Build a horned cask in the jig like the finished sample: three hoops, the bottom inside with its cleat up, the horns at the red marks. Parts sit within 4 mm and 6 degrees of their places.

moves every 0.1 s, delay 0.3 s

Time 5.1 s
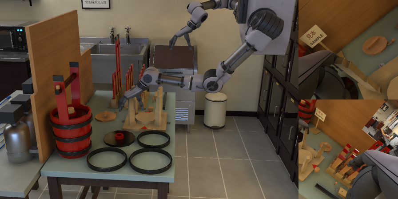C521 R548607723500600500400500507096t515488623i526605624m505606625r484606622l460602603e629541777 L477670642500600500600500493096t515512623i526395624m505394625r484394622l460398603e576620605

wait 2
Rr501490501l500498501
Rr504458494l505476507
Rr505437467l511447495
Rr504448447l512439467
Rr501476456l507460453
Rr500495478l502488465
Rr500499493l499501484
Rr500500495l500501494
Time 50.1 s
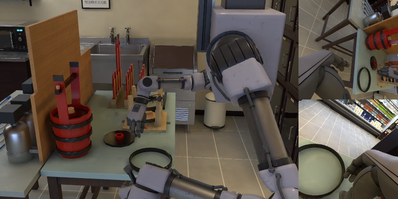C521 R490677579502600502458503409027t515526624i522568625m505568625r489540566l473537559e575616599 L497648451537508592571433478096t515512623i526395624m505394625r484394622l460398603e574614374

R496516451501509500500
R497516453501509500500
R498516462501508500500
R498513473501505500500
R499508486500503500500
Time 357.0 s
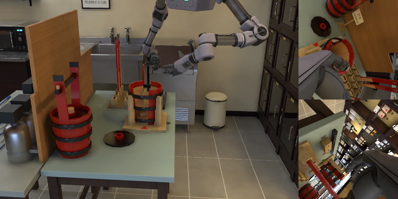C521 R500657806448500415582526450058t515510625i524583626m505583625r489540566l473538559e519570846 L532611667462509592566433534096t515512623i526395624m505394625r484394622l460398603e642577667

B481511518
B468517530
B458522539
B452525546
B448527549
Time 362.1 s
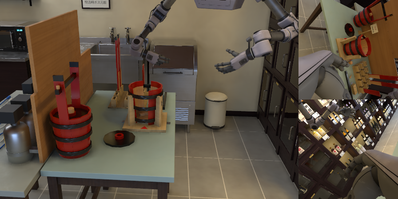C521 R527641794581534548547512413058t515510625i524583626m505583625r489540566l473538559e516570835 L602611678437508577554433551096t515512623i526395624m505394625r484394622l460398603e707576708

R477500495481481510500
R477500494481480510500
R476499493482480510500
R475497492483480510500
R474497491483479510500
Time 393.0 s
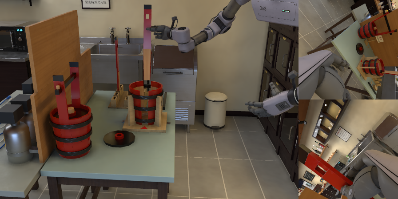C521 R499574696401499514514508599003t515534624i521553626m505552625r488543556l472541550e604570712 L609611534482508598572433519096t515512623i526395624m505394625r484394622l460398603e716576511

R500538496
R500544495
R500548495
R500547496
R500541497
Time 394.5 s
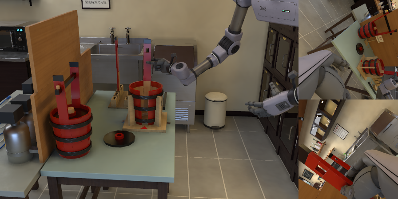C521 R499620691401498513513504599003t515534624i521553626m505552625r488543556l472541550e611593683 L609611534482508598572433519096t515512623i526395624m505394625r484394622l460398603e716576511

R500507500
R500502500
hold
hold
Rt502520493i499488495m500491496
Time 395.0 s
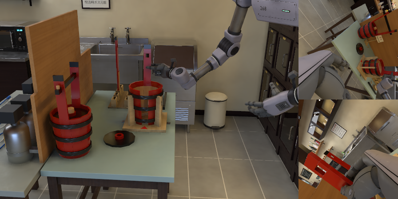C521 R499627691401499514514506599003t515534624i521553626m505553625r488543556l472541550e610594680 L609611534482508598572433519096t515512623i526395624m505394625r484394622l460398603e716576511

R500500500t501500500i500499500m500499500
R500499500t500499500i500501500m500501500
hold
R500498500t500500499i500501499m500501499
R502498500i500501500
R513500499t500496500i501505500m500505500
R524502497500500501500t500493500i501511500m500512500r500498504l500498504
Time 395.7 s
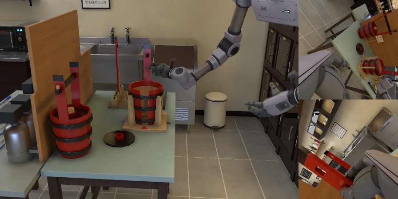C521 R499626691401499514513506599008t515532624i521555626m505554625r488543556l472541550e610594680 L609611534482508598572433519096t515512623i526395624m505394625r484394622l460398603e716577511

R528501499499500504500t500490500i501513499m500513500r500497507l501497505
R527497505498499508500t500492501i501511500m500511501l500499505
R522490519495498516500t500497500m500506500r500499505l500499505
R517484531493497523500r500500504
R513481538491497526500t500502500m500501500l500499503
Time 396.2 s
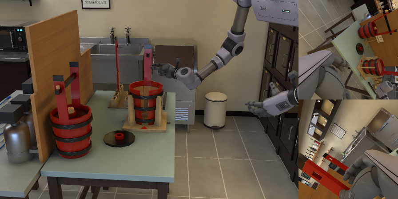C521 R508626690401497514513507599024t515525624i522564625m505565625r488541560l473539554e617594682 L609611534482509598572433519096t515512623i526395624m505394625r484394622l460398603e716576511

R511481537491497526500
R510481537491497526500
R509480538490498526500
R508479538489498526500
R508480537489497526500
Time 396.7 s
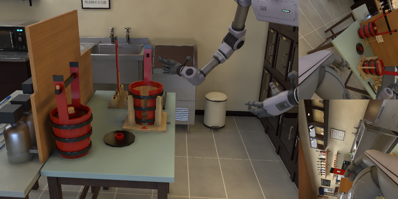C521 R517617706409460512502524597033t515523624i523570626m505571625r489540566l473538559e619587694 L609611534482508598572433519096t515512623i526395624m505394625r484394622l460398603e716576511

R507480537489497525500
R507479537489498525500
R506479537489498525500
R506480536488497525500
R506479537487497525500
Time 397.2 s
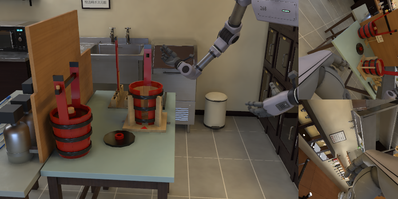C521 R522604727437425519481539590032t515523624i523570626m505571625r489540566l473538559e613581702 L609611534482508598572433519096t515512623i526395624m505394625r484394622l460398603e716576511

R506479537488498525500
R505479537488498525500
R505480536487497523500
R505484531489498520500
R504490523492499515500
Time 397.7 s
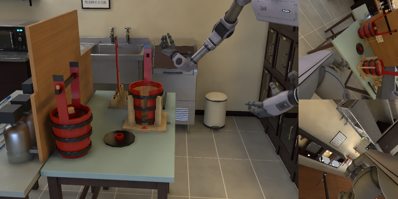C521 R527592749476410536456543579032t515523624i523570626m505571625r489540566l473538559e607575708 L609611534482508598572433519096t515512623i526395624m505394625r484394622l460398603e716576511

R501496512495499508500
R500499504
hold
hold
hold
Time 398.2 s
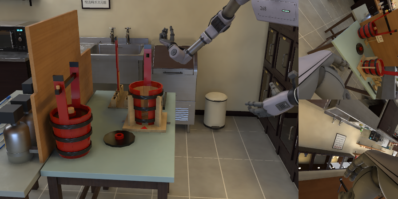C521 R530584764503414551440540569032t515523624i523570626m505571625r489540566l473538559e603568714 L609611534482508598572433519096t515512623i526395624m505394625r484394622l460398603e716576511

B497496506
B492488516
B486480527
B480471538
B476464547
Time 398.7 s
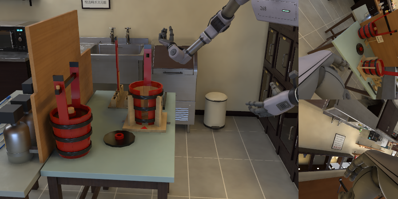C521 R528585763502414552439540568032t515523624i523570626m505571625r489540566l473538559e603567714 L610611534481509598571433520096t515512623i526395624m505394625r484394622l460398603e716576512

B473458555
B471453562
B468448568
B466445573
B465443575
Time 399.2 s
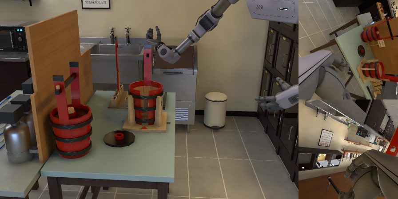C521 R503585762493414551428540557032t515523624i523570626m505571625r489540566l473538559e587567726 L623611551464509593567433532096t515512623i526395624m505394625r484394622l460398603e731576543

B465443573
B466445571
B467447570
R500500500 B469451566
B472456558
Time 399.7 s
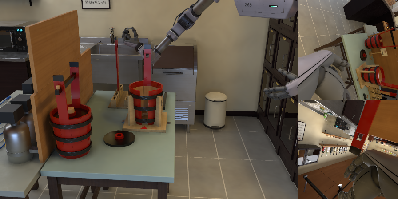C521 R465585752479414547415540535032t515523624i523570626m505571625r489540566l473538559e556568739 L638611581440509579555433549096t515512623i526395624m505394625r484394622l460398603e744576602

B476462551
B480469541
B485477531
B490485520
B495494509
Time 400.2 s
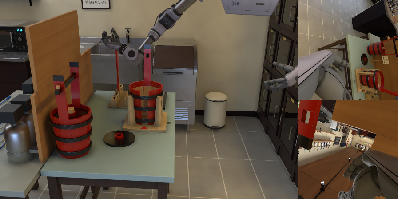C521 R436584735469414541409540515032t515523624i523570626m505571625r489540566l473538559e527568743 L644611608423508564543433561096t515512623i526395624m505394625r484394622l460398603e742576655

hold
hold
hold
hold
hold
